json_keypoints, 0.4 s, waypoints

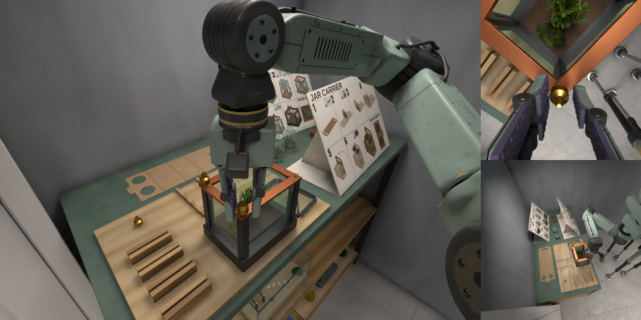R 531 112 177, 0 0 -100, -71 -71 0, 26. Base. Camera 312 294 444, 66 -53 -53, -64 -77 -1
{"arm": {"points": [530.8, 112.1, 297.2, 547.8, 128.6, 177.3, 514.9, 95.8, 177.1]}, "base": [0.0, 0.0, 0.000]}

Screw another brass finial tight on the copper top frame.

{"arm": {"points": [532.6, 112.8, 293.2, 529.3, 135.4, 173.2, 536.8, 89.8, 173.3]}, "base": [0.0, -0.2, 0.000]}
